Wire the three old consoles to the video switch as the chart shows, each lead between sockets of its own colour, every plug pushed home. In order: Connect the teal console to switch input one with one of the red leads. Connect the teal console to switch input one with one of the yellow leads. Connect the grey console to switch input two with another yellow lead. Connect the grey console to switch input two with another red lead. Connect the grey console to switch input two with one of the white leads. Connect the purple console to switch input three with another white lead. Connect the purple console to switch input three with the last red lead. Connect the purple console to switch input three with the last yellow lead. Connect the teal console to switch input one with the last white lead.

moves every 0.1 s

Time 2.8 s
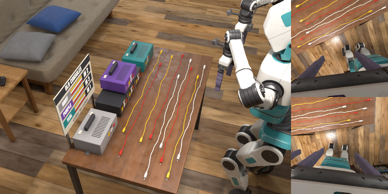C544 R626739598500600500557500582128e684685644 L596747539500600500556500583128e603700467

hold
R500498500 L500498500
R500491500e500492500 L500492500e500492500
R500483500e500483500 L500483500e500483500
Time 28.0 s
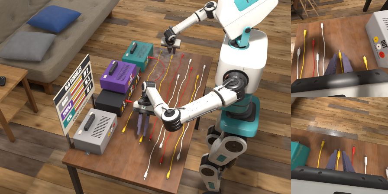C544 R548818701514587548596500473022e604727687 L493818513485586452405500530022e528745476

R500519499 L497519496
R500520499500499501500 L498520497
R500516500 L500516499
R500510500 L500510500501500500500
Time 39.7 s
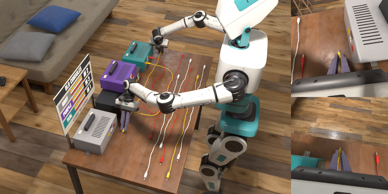C544 R529827717515587548595501469011e586736675 L467827529484587452405500532011e524748506

R500497499 L501496499500505500500
R501492496500499500500 L502492498500511500500
R500487490500496500500 L502488497500514500500
R499484482500492501500 L503484496500516500500
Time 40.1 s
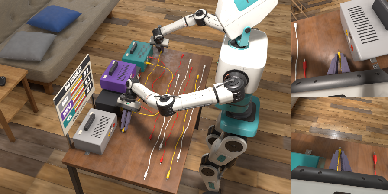C544 R529824715513587548596501472011e588733677 L468824528477586455411500545011e523746498

R497482470499488501500 L504481494500517500500
R495480459499486501500 L505481492500517499500
R492482452499485501500 L505483491500515499500
R491485449499485501500 L504485491500513500500
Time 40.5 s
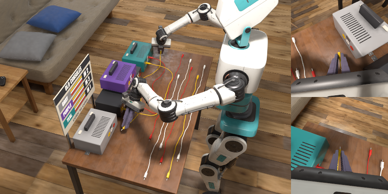C544 R527816698501587549600503493011e592726681 L470816525467587463425499566011e524741485

R490487449499485501500 L503487491500512500500
R489488448499484501500 L503487491500511500500
R489489447498484502500 L503489491499510499500
R488490447498484502500e489491491 L502491491499509499500
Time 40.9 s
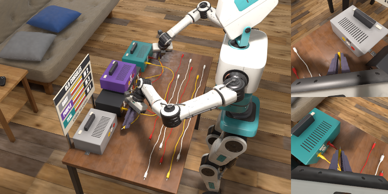C544 R522811678489588547599505514011e590722679 L471811522461586468436499577011e526737475

R488492448499484501500 L501492491500509500500
R488493447499484501500 L501492491500509500500
R487493447499483502500 L501493491500508500500
R486494447499483502500 L501494491500507500500
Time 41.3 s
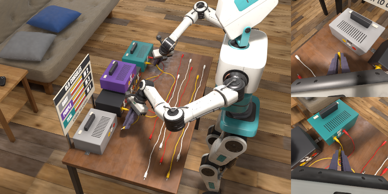C544 R516807652474588541591508541011e583720673 L471807517457586474449500586011e530735467

R486495447498484502500 L501495492500507500500
R486496446498484502500 L500495492500507500500
R485497447499483502500 L499496491500506500500
R484498447499483502500 L498498491500506500500
